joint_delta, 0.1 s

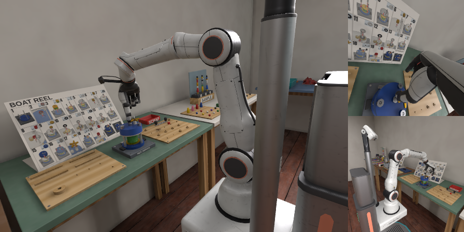R joints -7 5 94 -43 61 31, 665 12 151, -1 0 -100, 87 -49 0, 54, tips 23 13 177, 21 116 178, 9 62 105, -14 57 94, -30 55 84. Torso joints 365. Base. Camera -160 533 426, 66 -69 -30, -74 -67 -8

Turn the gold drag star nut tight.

R526509491519483478496t500505500i500500499m500500500r500500500l500501499 B500500500
